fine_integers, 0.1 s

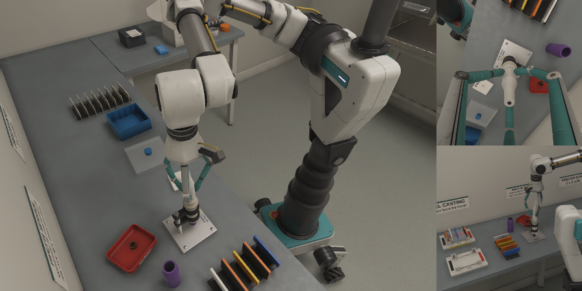R 490 114 169, 0 0 -100, 96 28 0, 21, tips 0 -17 198, 15 8 198, -14 9 198. Camera 529 512 732, -19 -68 -71, -96 26 1
49030,11419,16881,18778,25139,-18,2130,0,-1669,19847,1508,833,19843,-1445,939,19828

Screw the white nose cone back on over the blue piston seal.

49045,11358,16900,25888,17786,31,623,0,-439,19456,-183,30,19239,-56,-261,19227
